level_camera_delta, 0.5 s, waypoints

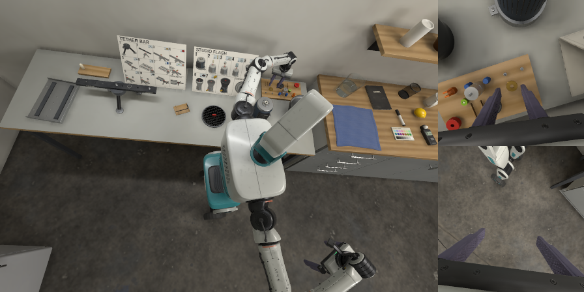R 580 963 -147, 0 100 0, 83 0 55, 128. L 553 1144 934, -1 100 -1, -98 -1 21, 49. Base. Camera 1218, 12 93 35, 99 -12 0

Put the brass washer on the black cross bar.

R500500500 L499546504501496499500
